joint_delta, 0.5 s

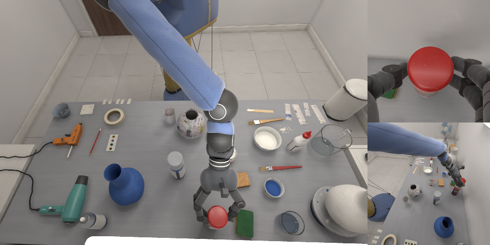R joints -54 133 24 76 -43 -8 -108, 970 -788 224, 47 -46 -75, -70 -72 0, 57, tips 0 -40 176, 15 40 178, -15 41 178. Torso joints 635. Camera 957 -882 874, -41 34 -85, 69 72 -5

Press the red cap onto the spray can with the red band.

R479500497499518491507486t500528492i500477495m500476495
